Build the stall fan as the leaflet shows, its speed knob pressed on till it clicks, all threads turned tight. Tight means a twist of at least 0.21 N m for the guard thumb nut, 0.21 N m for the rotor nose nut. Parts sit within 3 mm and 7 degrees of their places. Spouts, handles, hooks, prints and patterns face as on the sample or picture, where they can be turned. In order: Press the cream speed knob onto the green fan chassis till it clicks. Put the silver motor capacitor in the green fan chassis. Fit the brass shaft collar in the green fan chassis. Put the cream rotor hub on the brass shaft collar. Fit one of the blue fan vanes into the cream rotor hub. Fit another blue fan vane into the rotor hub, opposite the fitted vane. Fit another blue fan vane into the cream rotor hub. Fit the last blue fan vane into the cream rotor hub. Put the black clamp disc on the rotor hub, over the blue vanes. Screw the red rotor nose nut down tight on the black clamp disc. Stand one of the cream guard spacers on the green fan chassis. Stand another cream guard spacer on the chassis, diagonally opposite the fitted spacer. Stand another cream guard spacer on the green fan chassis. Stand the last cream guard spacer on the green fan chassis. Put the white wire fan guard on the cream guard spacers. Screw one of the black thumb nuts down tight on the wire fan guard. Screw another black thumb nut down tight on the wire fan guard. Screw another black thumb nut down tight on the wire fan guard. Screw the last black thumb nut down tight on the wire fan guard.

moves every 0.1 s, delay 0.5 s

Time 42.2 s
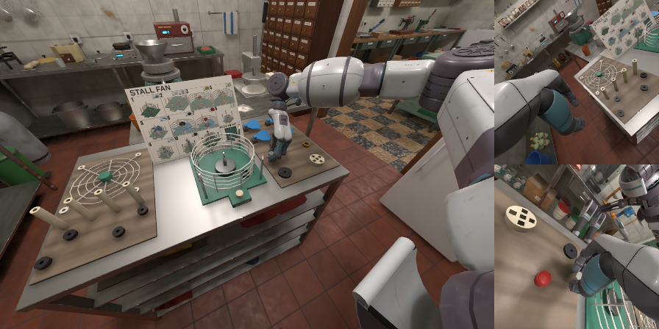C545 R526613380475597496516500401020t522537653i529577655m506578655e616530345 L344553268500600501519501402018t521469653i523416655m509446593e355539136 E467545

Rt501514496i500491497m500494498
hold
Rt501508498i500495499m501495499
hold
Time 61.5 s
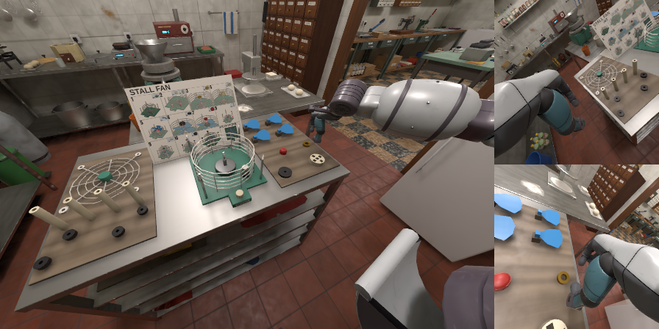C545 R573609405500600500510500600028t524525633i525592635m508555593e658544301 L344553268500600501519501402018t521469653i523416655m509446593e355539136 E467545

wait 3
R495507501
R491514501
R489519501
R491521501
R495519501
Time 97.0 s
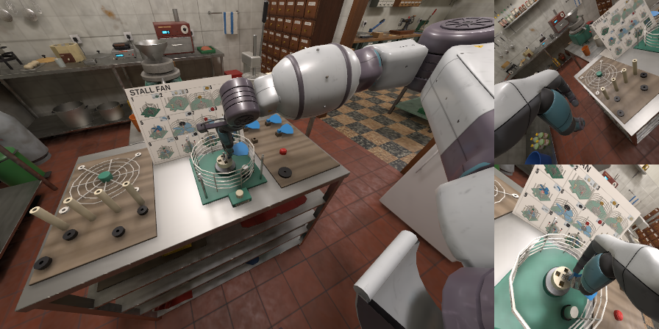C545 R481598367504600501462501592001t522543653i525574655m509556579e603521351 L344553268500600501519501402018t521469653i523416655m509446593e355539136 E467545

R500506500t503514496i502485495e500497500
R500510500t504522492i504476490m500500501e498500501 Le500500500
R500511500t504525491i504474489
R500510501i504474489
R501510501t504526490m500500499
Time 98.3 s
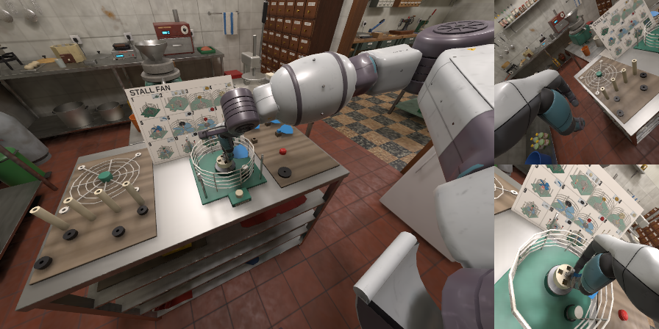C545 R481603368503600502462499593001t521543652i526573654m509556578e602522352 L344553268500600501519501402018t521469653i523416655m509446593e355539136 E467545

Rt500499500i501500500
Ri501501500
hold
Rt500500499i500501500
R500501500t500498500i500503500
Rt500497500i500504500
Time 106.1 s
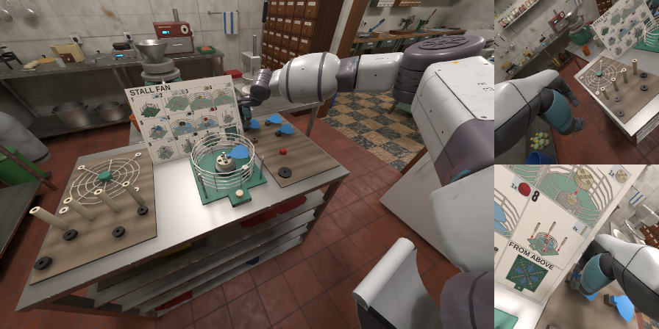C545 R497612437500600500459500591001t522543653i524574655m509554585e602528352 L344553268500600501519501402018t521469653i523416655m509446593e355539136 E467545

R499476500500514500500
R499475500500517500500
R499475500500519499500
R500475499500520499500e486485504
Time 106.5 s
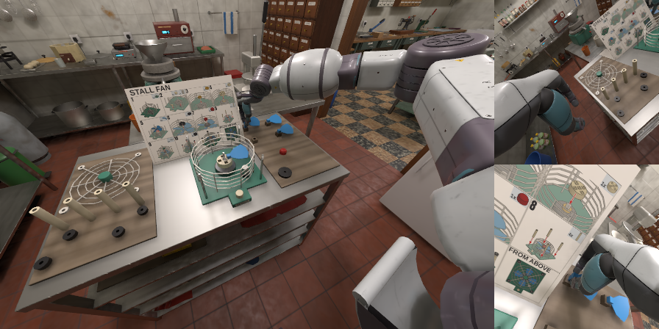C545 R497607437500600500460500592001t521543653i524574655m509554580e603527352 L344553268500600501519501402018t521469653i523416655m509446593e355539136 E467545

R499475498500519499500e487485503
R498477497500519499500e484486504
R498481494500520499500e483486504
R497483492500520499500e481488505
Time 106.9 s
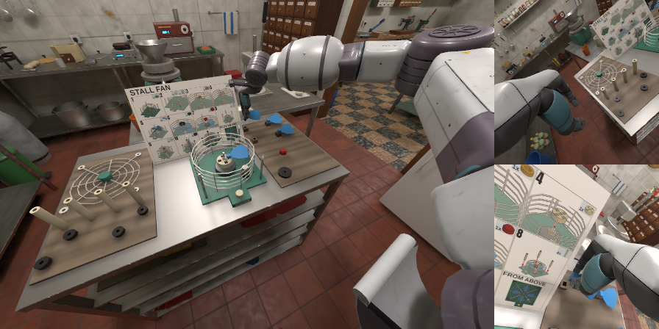C545 R497597437499600500480500598001t521543653i524574655m509555579e602524352 L344553268500600501519501402018t521469653i523416655m509446593e355539136 E467545

R496486489500519498500t503512497m500501499
R495490486499519498500
R494493483499519499500
R493495480499519499500
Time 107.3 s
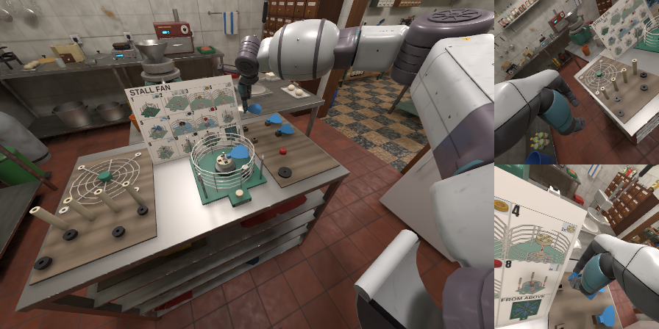C545 R497587436499600500509500600001t521543653i524574655m509555579e596518354 L344553268500600501519501402018t521469653i523416655m509446593e355539136 E467545

R492497477499520499500
R491499476500520499500
R491501476499520499500
R491501476499519499500e477494504
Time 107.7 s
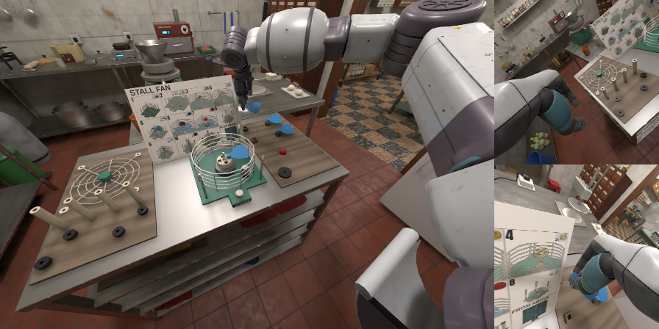C545 R495581431500600500536500593001t522543653i524574655m509556578e590514355 L344553268500600501519501402018t521469653i523416655m509446593e355539136 E467545

R491500475499519499500
R491500475499519499500e477490502
R491501475498520499500e475487501
R491500475498520499500e475482499
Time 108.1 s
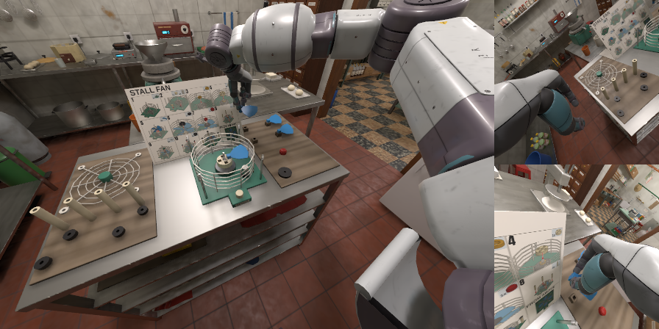C545 R492580422500600500561500579002t522543653i524574655m509556578e582512357 L344553268500600501519501402018t521469653i523416655m509446593e355539136 E467545

R492500475499520499500e475481498
R492499475499519499500e477481497
R492499476498519499500e478484497
R492500476498520500500e481490498
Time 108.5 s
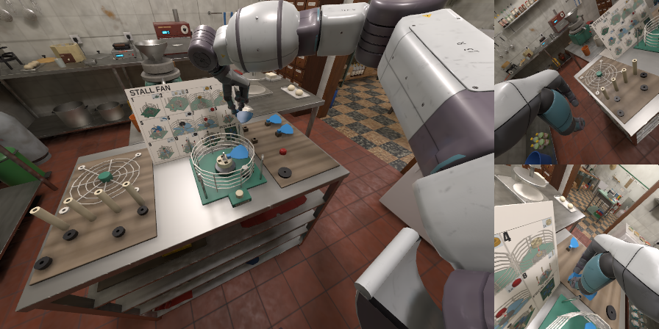C545 R488580412500600500581500559002t522543653i524574655m509556578e574509358 L344553268500600501519501402018t521469653i523416655m509446593e355539136 E467545

R492501475499520500500
R492500475499520499500
R492500476498519500500e486497500
R491500476498519500500e487488496
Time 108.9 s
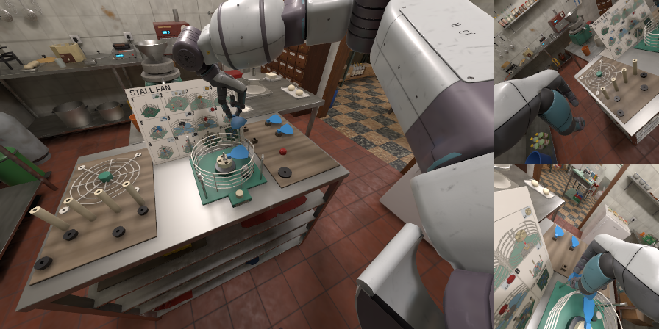C545 R485580401500600499594500533002t522543653i524574655m509556578e565502357 L344553268500600501519501402018t521469653i523416655m509446593e355539136 E467545

R491499475499520500500e487488496
R491500475499520500500
R492500476498520500500
R493501476498520500500
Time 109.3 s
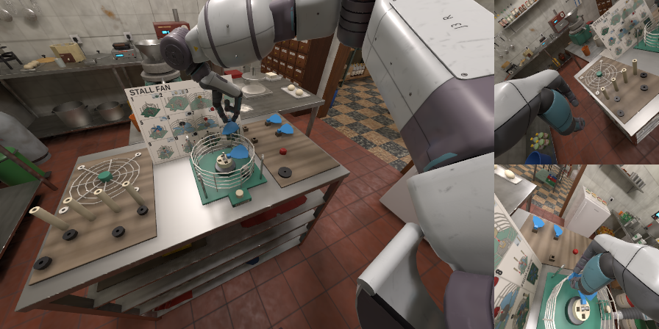C545 R482579391500600499600500504002t522543653i524574655m509556578e558499357 L344553268500600501519501402018t521469653i523416655m509446593e355539136 E467545

R493501476498519500500
R492502477499519501500
R492504479499520501500e500500500
R494507482498520501500
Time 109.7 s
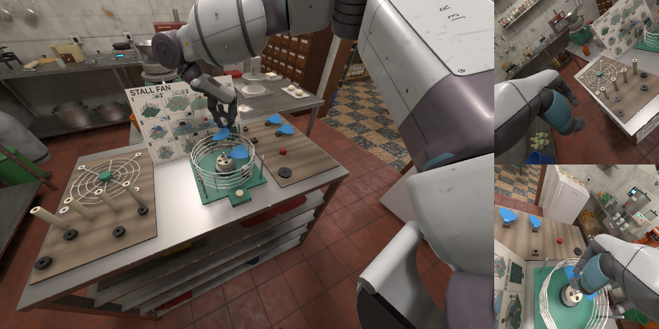C545 R479579381499600499597500476002t522543653i524574655m509556578e554496356 L344553268500600501519501402018t521469653i523416655m509446593e355539136 E467545

R495510485498520501500
R496514488499520501500e508514505
R497517491499520501500e508517506
R498520494499519501500e510516505
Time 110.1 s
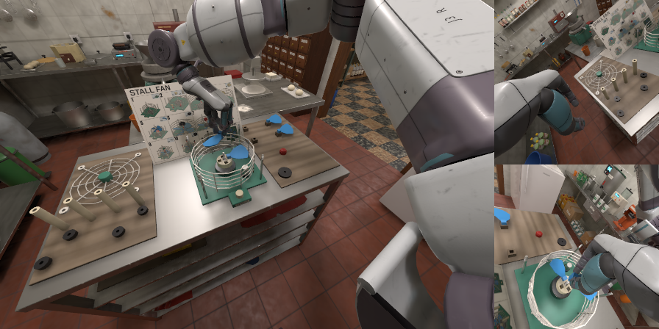C545 R476580371499600498586500450001t522543653i524574655m509556578e553497356 L344553268500600501519501402018t521469653i523416655m509446593e355539136 E467545

R499521496499518501500e510514504
R500521498499517501500e509511503
R500517500499514501500
R500513500499510501500
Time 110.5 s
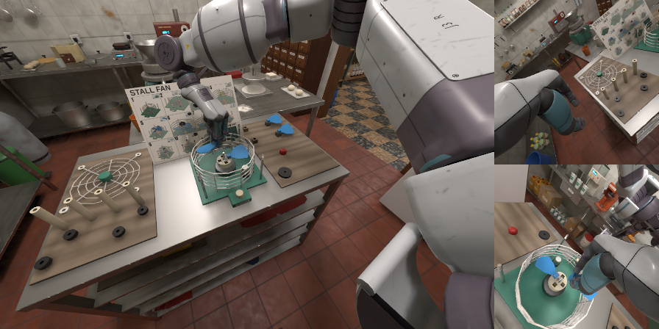C545 R474584365498600498568500427001t522543653i524574655m509556578e554499357 L344553268500600501519501402018t521469653i523416655m509446593e355539136 E467545

R500509500500507501500
R500506500500504500500
R500503500500502500500
Rt504513496
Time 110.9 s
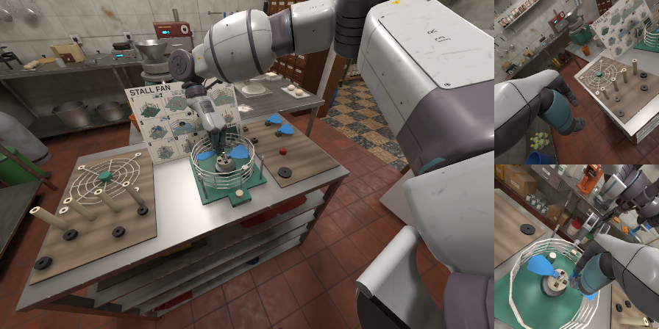C545 R473593363497600498547500412001t522543653i524574655m509556578e558504359 L344553268500600501519501402018t521469653i523416655m509446593e355539136 E467545

R500500500500501501500
hold
hold
hold
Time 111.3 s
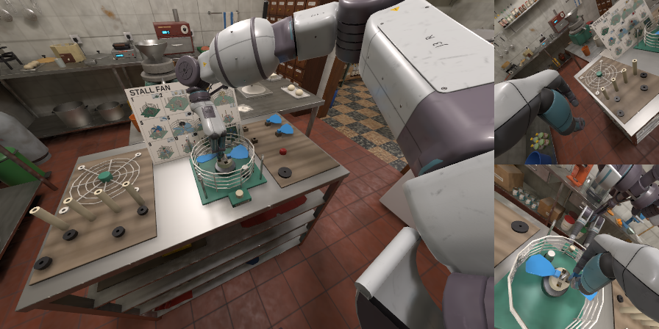C545 R473596363496600498539500408001t522543653i524574655m509556578e560507359 L344553268500600501519501402018t521469653i523416655m509446593e355539136 E467545

hold
Rt501512496
hold
hold
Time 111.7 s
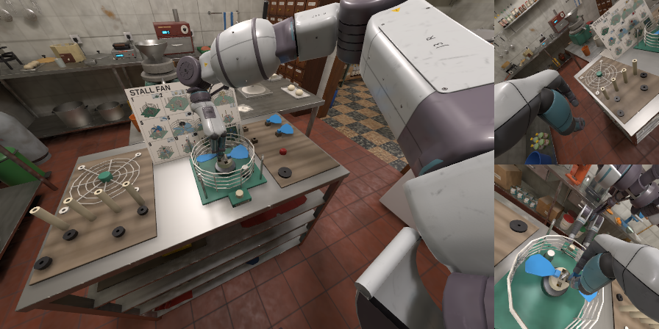C545 R473596363495600498538500408001t523543653i524574655m509556578e561507359 L344553268500600501519501402018t521469653i523416655m509446593e355539136 E467545

R500501500500499500500
R500502500500498500500
R500503500500498500500
R500503500500498500500
R500503500500498500500
R500503500500498501500
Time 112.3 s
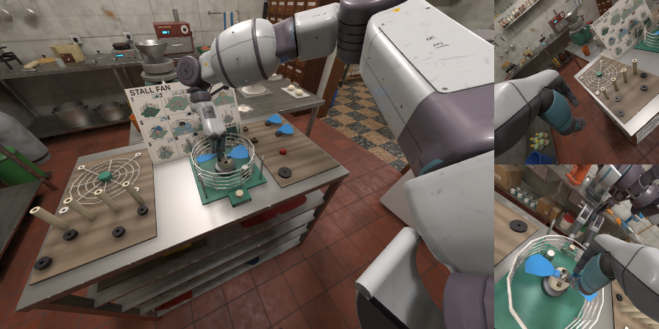C545 R473596363495600498538500408001t523543653i524574655m509556578e561507359 L344553268500600501519501402018t521469653i523416655m509446593e355539136 E467545

R500505500
R501506500500499500500
R500506500
R500504500
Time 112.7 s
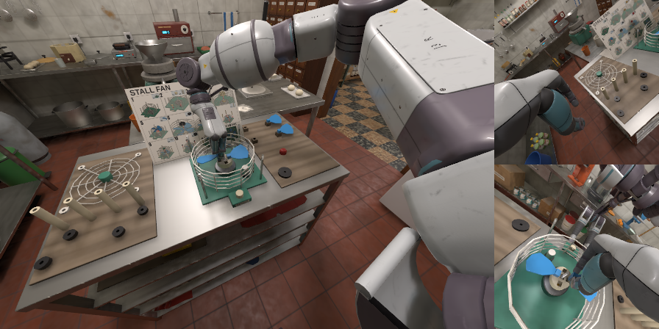C545 R473597363495600498541500409001t523543653i524574655m509556578e560507359 L344553268500600501519501402018t521469653i523416655m509446593e355539136 E467545

hold
hold
R500505500t502515496i502485495m500500501
R500510500t503524492i504476491
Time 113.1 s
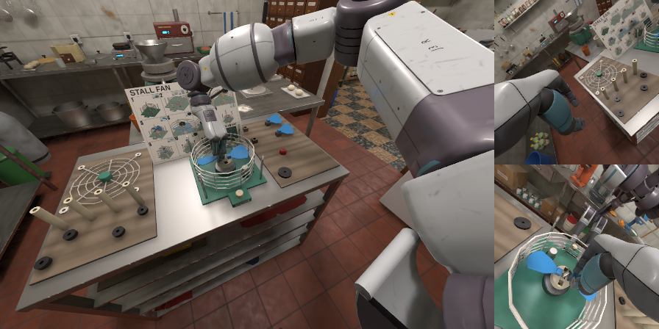C545 R473599363495600498543500410001t522543653i524574655m509556578e560508360 L344553268500600501519501402018t521469653i523416655m509446593e355539136 E467545

R500511500t504527490i505474489
R500510500i505474489
R500508500i503474489
R501508501i499474489
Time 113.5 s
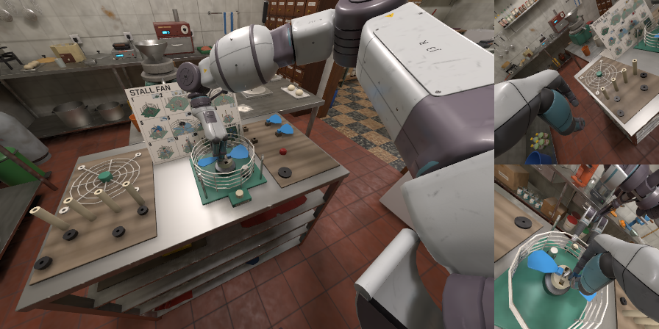C545 R473600363495600498543500410001t522543653i524574655m509556578e560509360 L344553268500600501519501402018t521469653i523416655m509446593e355539136 E467545

R502508501
hold
Rt502527490i495474488m500500499
hold
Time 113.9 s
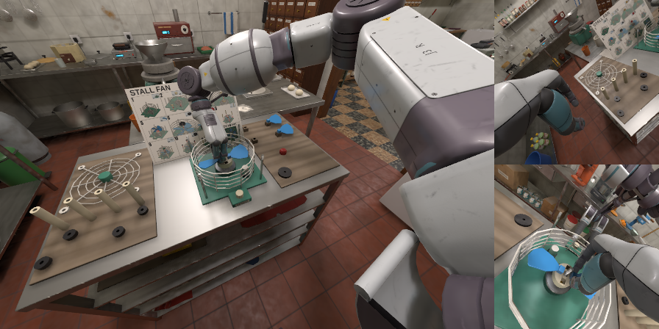C545 R473603363495600498543501410001t524543653i530572655m509556579e559510360 L344553268500600501519501402018t521469653i523416655m509446593e355539136 E467545

hold
R503504502t503527490i494473488
R503501502t502521493i493475489
R502501501t501507498i498493498e500496499
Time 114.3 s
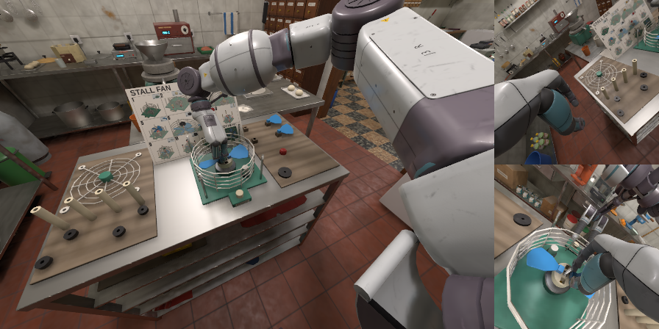C545 R473603363495600498542501409001t525543653i534572655m509556579e559511361 L344553268500600501519501402018t521469653i523416655m509446593e355539136 E467545

Rt503500500i507499500
Rt503499500i507500500
hold
Rt501500500i501500500
Rt500497500i499504500m500499504
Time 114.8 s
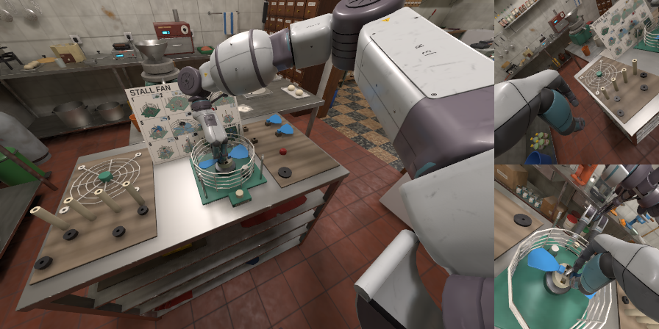C545 R473603363495600498542501409001t522543653i528572655m509556578e559510360 L344553268500600501519501402018t521469653i523416655m509446593e355539136 E467545

Ri497506500m500499505
Rt499497500i496506500
Rt500499500i497505500m500500502
hold
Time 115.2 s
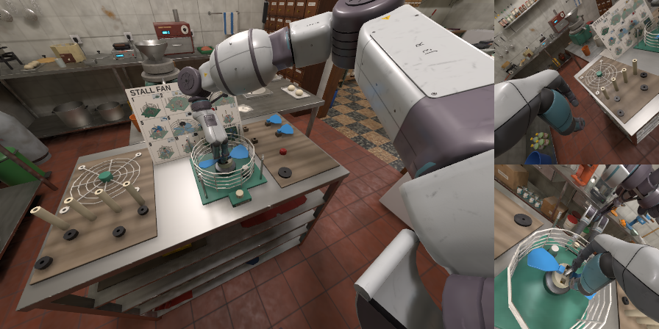C545 R473603363495600498543500410004t524540653i535573655m509556578e559510360 L344554268500600501519501402018t521469653i523416655m509446593e355539136 E467545

hold
Rt498500500i497502501m500499510
Rt498502500i493501500
Rt499507498i494496498m500500505
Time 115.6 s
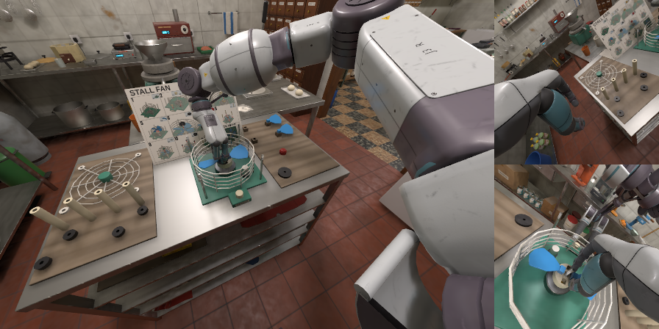C545 R473603363495600498543500410008t524537653i532577655m509555583e559510360 L344553268500600501519501402018t521469653i523416655m509446593e355539136 E467545

Rt499497500i496501500m500501502
R499500500i498503500
R497500500t499494501
R497500499t500497500
